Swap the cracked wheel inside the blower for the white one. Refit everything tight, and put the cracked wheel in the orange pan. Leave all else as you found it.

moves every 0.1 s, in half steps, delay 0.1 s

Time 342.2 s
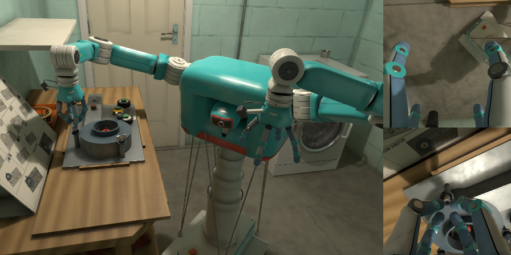C528 R409617475500600500576500564015t500486623i515500623m500514623r485500623e415577546 L555597412500600500417500556126t500573623i573500623m500427623r427500623e624565411

R501496502498380501500e499500504
R501498502501380502500
R501498502501380502500
R503498501500380500500
R501496502500382500500
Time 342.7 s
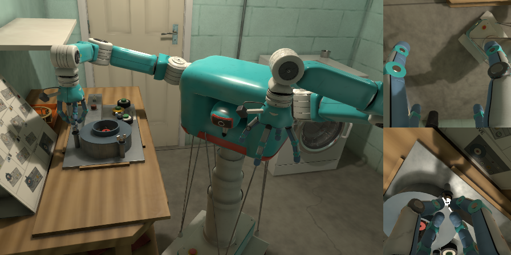C528 R409617475500600500475500597015t500486623i515500623m500514623r485500623e414578546 L555597412500600500417500556126t500573623i573500623m500427623r427500623e624565411

R501496502499382503500
R501498502499380503500
R501498502500380500500
R502496499500380500500
R502498499501380502500e500502500
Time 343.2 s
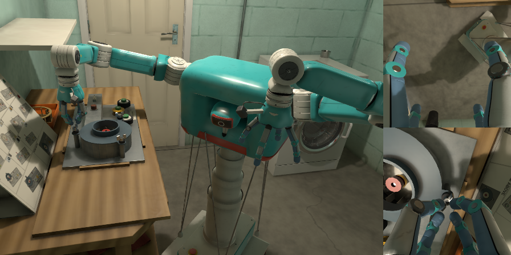C528 R409617476500600499405500531015t500486623i515500623m500514623r485500623e414580545 L555597412500600500417500556126t500573623i573500623m500427623r427500623e624565411

R501500502501388502500
R501514502500430500500
R501530502500474500500
R501522502
hold
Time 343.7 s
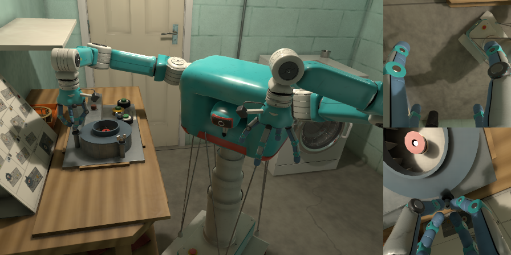C528 R409621475500600500415500447015t500486623i515500623m500514623r485500623e413582546 L555597412500600500417500556126t500573623i573500623m500427623r427500623e624565411

R503496501
hold
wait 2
R501496502500550500500
R501496502499600498500
R501498502499618498500
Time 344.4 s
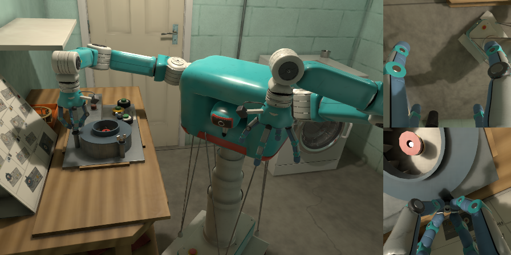C528 R409622475500600500409500460015t500486623i515500623m500514623r485500623e413582546 L555597412500600500417500556126t500573623i573500623m500427623r427500623e624565411

R501498502500620500500r501500500
R501498502500620500500e502488499
R501498502499620498500
R501496502499620498500
R501498502500620500500
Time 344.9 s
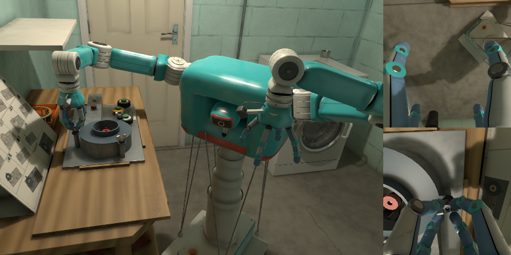C528 R409622475500600500423500564015t500486623i515500623m500514623r485500623e414581546 L555598412500600500417500556126t500573623i573500623m500427623r427500623e624565411

R501498502500620500500i499500499
R501498502500620500500r501500499
R501498502499620498500
R501496502499620498500i499500500
R501496502500620500500e503488501
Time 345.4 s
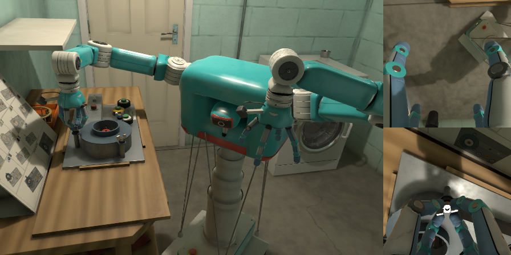C528 R409622475500600500513500599015t500486623i515500623m500514623r485500623e414580546 L555597412500600500417500556126t500573623i573500623m500427623r427500623e624565411

R501496502500620500500
R503496501500620500500i499500500r502500499
R503498501499620498500
R503498501499620498500
R501496502500620500500r502500500
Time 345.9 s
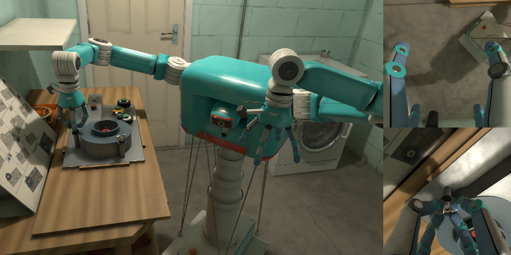C528 R409622475500600500598500520015t500486623i515500623m500514623r485500623e414578546 L555597412500600500417500556126t500573623i573500623m500427623r427500623e624565411

R501496502500620500500
R501496502499620498500r503500500e503488501
R501494502499620498500
R501490502500612500500
R501478502500570500500
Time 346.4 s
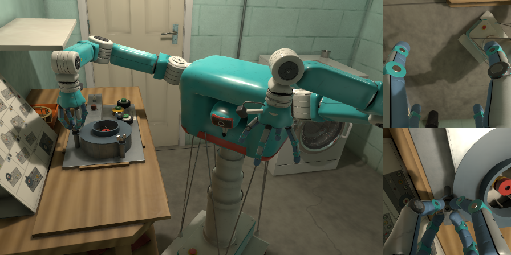C528 R409621475500600500561499421015t500486623i515500623m500514623r485500624e415576547 L555597412500600500417500556126t500573623i573500623m500427623r427500623e624565411

R503468501500518500500r503500498
R503474501500454500500
R501490502500406500500r499500500
R501498502500384500500i501500500
R501498502501380502500
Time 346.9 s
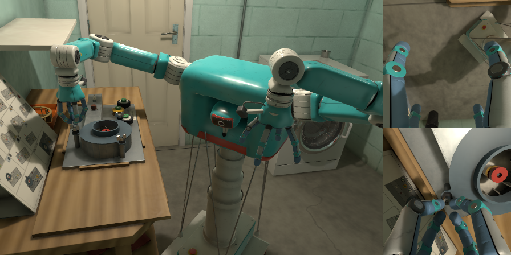C528 R409617475500600500556500417015t500486623i514500623m500514623r488500622e415574546 L555597412500600500417500556126t500573623i573500623m500427623r427500623e624565411

R503498501501380502500
R503498501500382500500r499500500e500502500
R501498502500380500500
R501496502499380503500
R501496502499380503500
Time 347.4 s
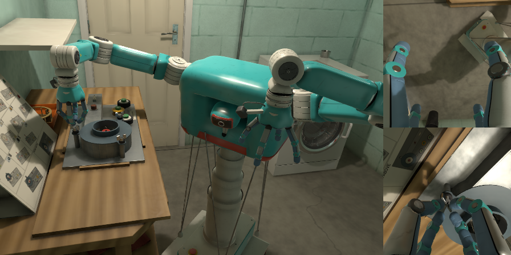C528 R409617475501600500599499514015t500486623i515500623m500514623r486500623e415576546 L555598412500600501417500556126t500573623i573500623m500427623r427500623e624565411

R501496502501380502500
R500498500500380500500
R500498500500380500500
R501498502501380502500
R501496502501380502500e500500500
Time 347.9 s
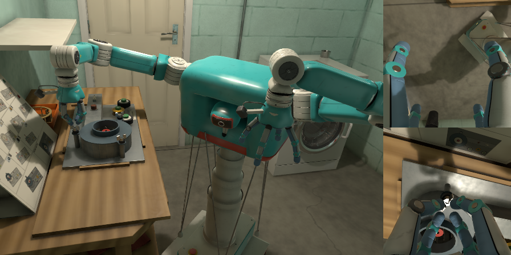C528 R409617475500600500520500598015t500486623i515500623m500514623r486500623e414578545 L555597412500600500417500556126t500573623i573500623m500427623r427500623e624565411

R503496501500378500500
R503496501500380500500
R501498502500382500500
R501498502500380500500
R501498502498378501500
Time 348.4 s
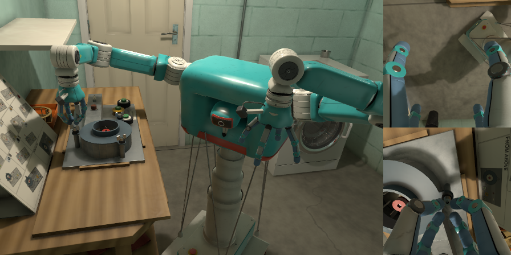C528 R409617475500600500428500569015t500486623i515500623m500514623r486500623e414580545 L555597412500600500417500556126t500573623i573500623m500427623r427500623e624565411

R501498502499380503500
R501496502501380502500
R503500501501388502500
R503516501500430500500
R501530502e497510505
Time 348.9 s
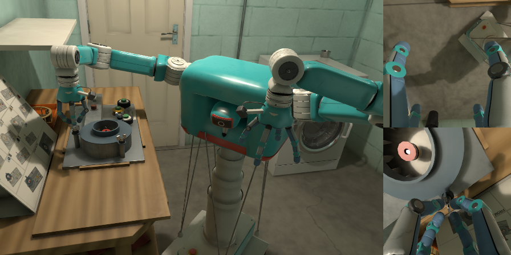C528 R409617475500600500406500465015t500486623i515500623m500514623r486500623e414582545 L555597412500600500417500556126t500573623i573500623m500427623r427500623e624565411

R501522502500496500500e499502503
hold
hold
hold
R500496500500550500500
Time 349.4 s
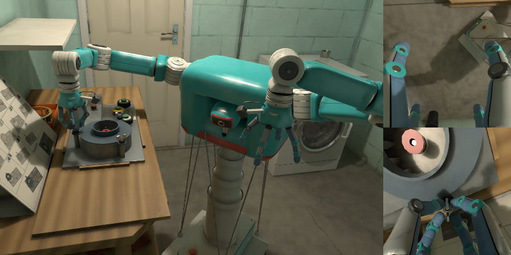C528 R409622475500600500415500447015t500486623i515500623m500514623r486500623e413583546 L555597412500600500417500556126t500573623i573500623m500427623r427500623e624565411

R501496502500600500500
R501496502499618498500
R501496502499620498500
R501498502500622500500
R501498502500620500500
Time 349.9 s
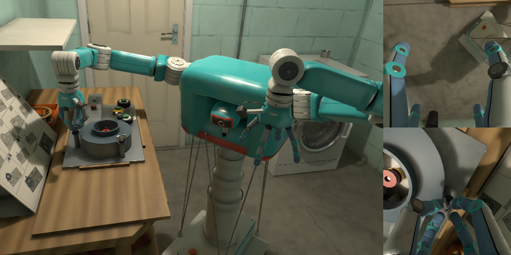C528 R409622475500600500403500524016t500485623i515500623m500515623r485500623e413582546 L555597412500600500417500556126t500573623i573500623m500427623r427500623e624565411

R501498502500620500500e502490506
R501498502499620498500
R501496502500620500500
R501496502500620500500t500500501
R503498501500620500500
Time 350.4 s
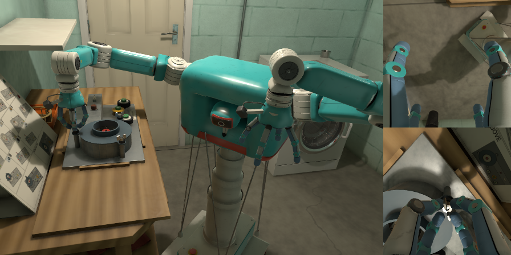C528 R409622475500600500480500598016t500485623i515500623m500515623r486500623e414581546 L555597412500600500417500556126t500573623i573500623m500427623r427500623e624565411

R501498502499620498500
R501498502499620498500t500501500
R501496502500620500500
R503496501500620500500t500501499m500499500e503488501
R501498502500620500500
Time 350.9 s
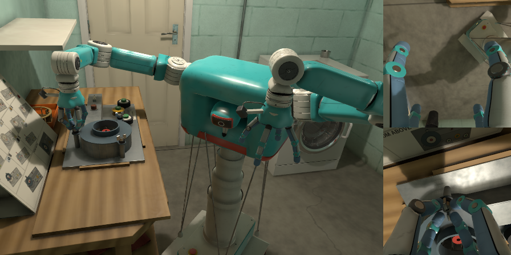C528 R409622475500600500579500561017t500485624i515500623m500515623r485500623e414580546 L555597412500600500417500556126t500573623i573500623m500427623r427500623e624565411

R501498502500620500500t500501499
R501496502500622500500
R503496501499620498500
R503498501499620498500
R501494502500620500500
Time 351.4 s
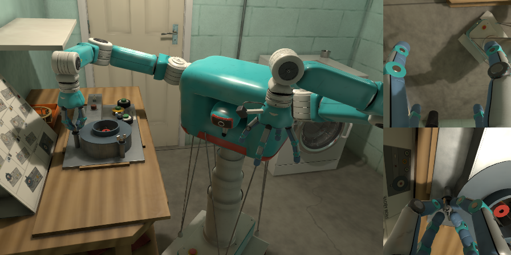C528 R409622475500600500589500455017t500485623i515500623m500515623r485500623e414578546 L555597412500600500417500556126t500573623i573500623m500427623r427500623e624565411

R501490502500612500500t500502499e504484499
R501478502500572500500
R501466502500516500500
R503474501500454500500m500498499
R503490501500406500500t500499500m500500499
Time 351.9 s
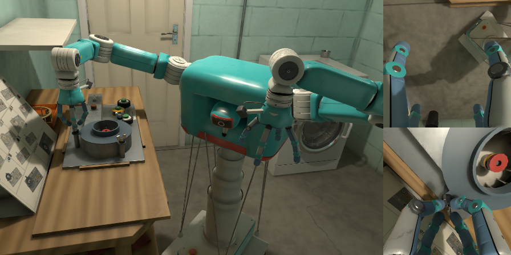C528 R409618475500600500536500407015t500486623i515500623m500515623r485500623e415574546 L555597412500600500417500556126t500573623i573500623m500427623r427500623e624565411

R501498502500384500500
R501498502500380500500m500501500
R500498500501380502500
R500498500499382503500
R501498502500380500500
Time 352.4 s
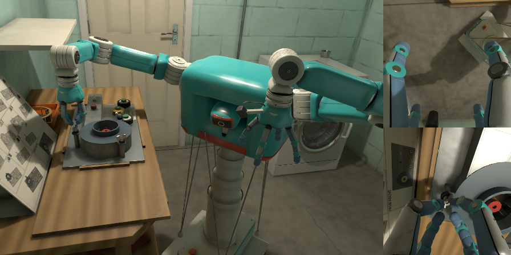C528 R409617475500600500598500480016t500485623i515500623m500514623r485500623e415576546 L555597412500600500417500556126t500573623i573500623m500427623r427500623e624565411

R501496504500380500500
R503496501501380502500
R503498501499382503500e499500498
R501498502500380500500
R501496502500380500500
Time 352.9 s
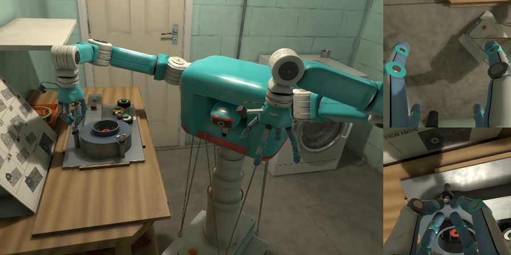C528 R409617475500600500561500580016t500485623i515500623m500515623r485500623e414578546 L555597412500600500417500556126t500573623i573500623m500427623r427500623e624565411

R501496502500380500500
R501498502499380503500
R501498502499380503500
R501498502500380500500
R502496499500380500500
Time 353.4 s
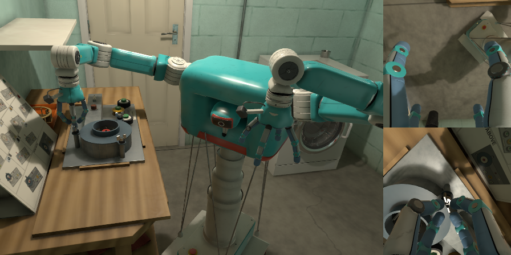C528 R409617475500600499454500589016t500485623i515500623m500515623r485500623e414580545 L555597412500600500417500556126t500573623i573500623m500427623r427500623e624565411

R502498499501382502500e500502500
R501498502501380502500
R501496502500380500500
R501496502500380500500
R501500502500388500500
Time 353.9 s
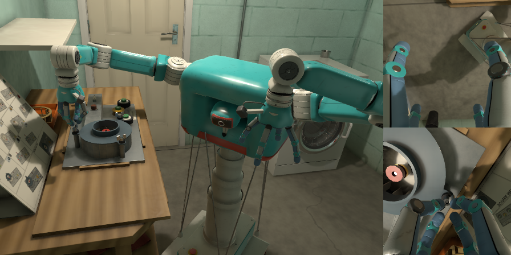C528 R409617475500600500400500498016t500485623i515500623m500515623r485500623e414581545 L555597412500600500417500556126t500573623i573500623m500427623r427500623e624565411

R503516501500428500500
R503530501
R501522502
hold
hold
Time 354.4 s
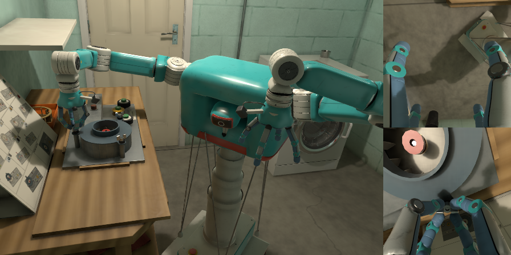C528 R409622475501600500415500447016t500485623i515500623m500515623r485500623e413584545 L555598412500600501417500556126t500573623i573500623m500427623r427500623e624565411

hold
hold
R501496502500548500500
R501496502500598500500
R501496502500616500500e501492504
R503496501500618500500i499500500
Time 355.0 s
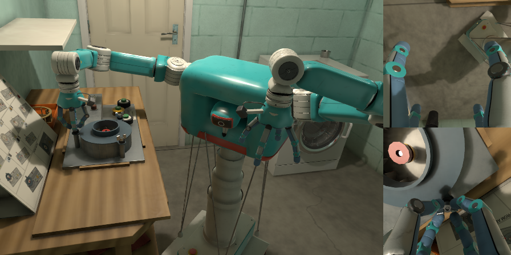C528 R409622475500600500405500469016t500485623i515500623m500515623r485500623e413584545 L555597412500600500417500556126t500573623i573500623m500427623r427500623e624565411

R503498501500620500500
R501498502499620498500
R501498502499618498500
R501498502500618500500e501492504
R501498502500620500500i498500499
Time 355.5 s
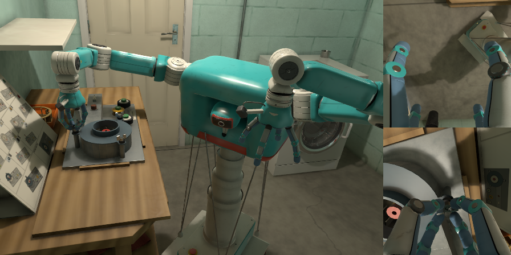C528 R409622475501600500438501578016t500485623i515500623m500515623r485500623e413583546 L555597412500600500417500556126t500573623i573500623m500427623r427500623e624565411

R501496502500620500500
R501496502500620500500r501500500
R501498502500620500500
R501498502499620498500
R501496502499618498500e502488499
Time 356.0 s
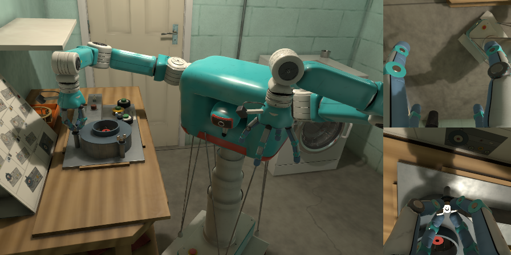C528 R409622475500600500543500590016t500485623i515500623m500515623r485500623e414581546 L555597412500600500417500556126t500573623i573500623m500427623r427500623e624565411

R503496501500618500500
R503498501500618500500
R501498502500618500500r502500499
R501496502499618498500
R501498502499620498500
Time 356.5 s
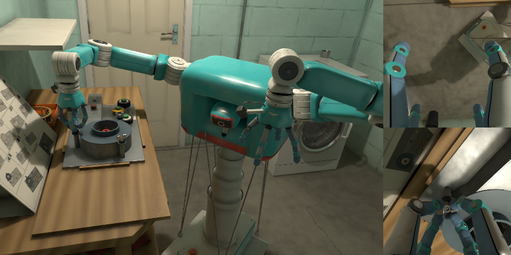C528 R409622475500600500600500503016t500485623i515500623m500515623r485500624e414579546 L555597412500600500417500556126t500573623i573500623m500427623r427500623e624565411

R501498502500620500500
R503498501500620500500
R501498502499610498500r503500499e503488501
R501498502499570498500i498500500
R501496502500528500500
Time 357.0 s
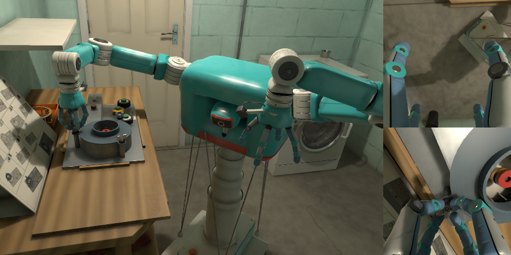C528 R409622475500600499549499413016t500485623i515500623m500515623r484500624e414577547 L555597412500600500417500556126t500573623i573500623m500427623r427500623e624565411

Rr504500498
R501498502
R501498502500498500500t500495500i502500499m500505500r499500498
R501494502500484500500t500487500i512500499m500513500r489500498
R503488501500470500500t500479500i524500498m500521500r478500498
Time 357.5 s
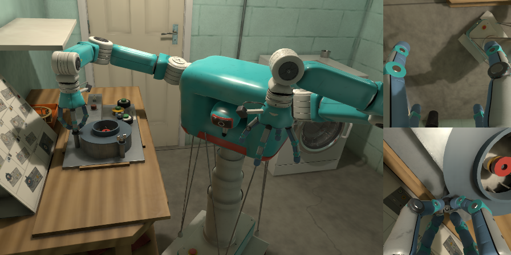C528 R409622475500600500540499408017t500485623i515500624m500515623r484500623e414577547 L555597412500600500417500556126t500573623i573500623m500427623r427500623e624565411

R509470503500472500500t500477501i532500498m500524501r470500498
R519452509500478500500t500484500i521500499m500518500r479500500
R544446520501464502500i509500500r490500501
R570450528501444502500i500500501
R582458535500436500500t500499500r501500501
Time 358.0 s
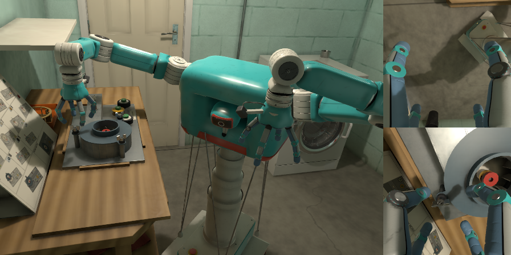C528 R414614477500600500564500423067t500459623i543500622m500540623r457500622e415574548 L555597412500600501417500556126t500573623i573500623m500427623r427500623e624565411

R589464535499434498500
R589468537500434500500
R589470535500434500500
R582472533500440500500
R568476529502450499500
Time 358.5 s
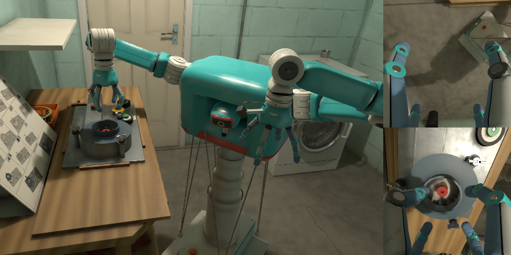C528 R437605486500600499597500474070t500458623i542500623m500542623r458500623e416570552 L555597412500600501417500556126t500573623i573500623m500427623r427500623e624565411

R539484517502470499500
hold
R503498501
hold
hold
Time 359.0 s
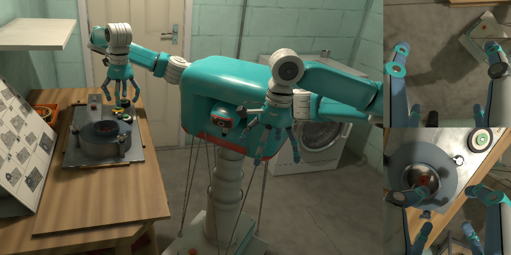C528 R446602490500600500600500498070t500458623i542500623m500542623r458500623e416568552 L555597412500600500417500556126t500573623i573500623m500427623r427500623e624565411

hold
hold
hold
hold
hold
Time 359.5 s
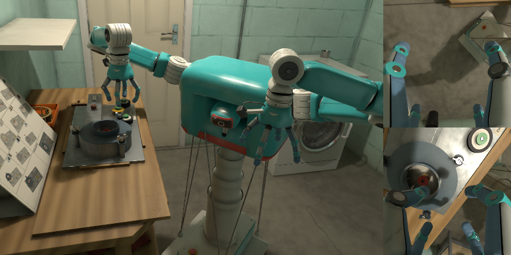C528 R446602490500600500600500498070t500458623i542500623m500542623r458500623e416568552 L555597412500600500417500556126t500573623i573500623m500427623r427500623e624565411

hold
hold
hold
hold
hold
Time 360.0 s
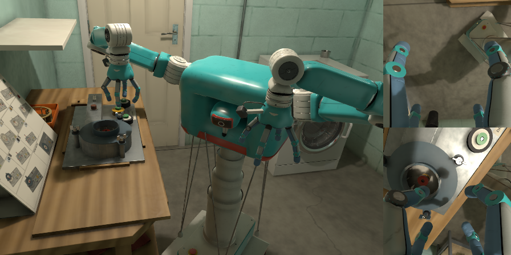C528 R446602490500600500600500498070t500458623i542500623m500542623r458500623e416568552 L555597412500600500417500556126t500573623i573500623m500427623r427500623e624565411

done
